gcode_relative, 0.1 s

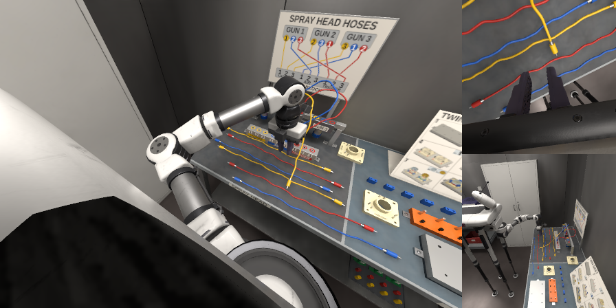R 675 82 178, 8 -19 -98, -23 -96 17, 22. Base. Camera 237 42 594, 56 36 -75, 53 -85 0

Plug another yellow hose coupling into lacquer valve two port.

G91 G1 X-5.5 Y-8.5 Z-10.7 A1.7 B3.4 C1.4 S22.0
